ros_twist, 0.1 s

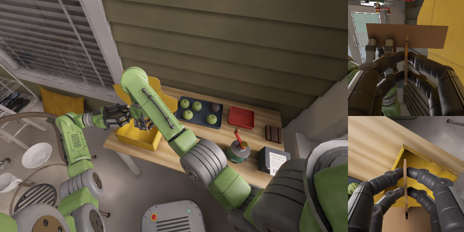R 468 56 229, 0 0 -100, -4 100 0, 0, tips 18 -8 146, 18 7 146, -18 7 146, -18 -8 146. L 519 130 252, 4 -100 0, 100 4 0, 0, tips 18 7 146, 18 -7 147, -18 -7 146, -18 8 146. Base. Camera 105 -9 802, 56 -9 -82, -15 -99 0

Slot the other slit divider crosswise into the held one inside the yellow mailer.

right_twist: {linear: {x: 0.000, y: 0.000, z: 0.000}, angular: {x: 0.00, y: 0.00, z: 0.00}}
right_gripper: {position: 0.000}
right_thumb: {thumb_x: 0.000, thumb_y: 0.000, thumb_z: 0.000}
right_index: {index_x: 0.000, index_y: 0.000, index_z: 0.000}
right_middle: {middle_x: 0.000, middle_y: 0.000, middle_z: 0.000}
right_ring: {ring_x: 0.000, ring_y: 0.000, ring_z: 0.000}
left_twist: {linear: {x: 0.002, y: 0.003, z: -0.106}, angular: {x: 0.00, y: 0.00, z: 0.00}}
left_gripper: {position: 0.000}
left_thumb: {thumb_x: 0.000, thumb_y: 0.000, thumb_z: 0.000}
left_index: {index_x: 0.000, index_y: 0.000, index_z: 0.000}
left_middle: {middle_x: 0.000, middle_y: 0.000, middle_z: 0.000}
left_ring: {ring_x: 0.000, ring_y: 0.000, ring_z: 0.000}
cmd_vel: {linear: {x: 0.000, y: 0.000}, angular: {z: 0.00}}
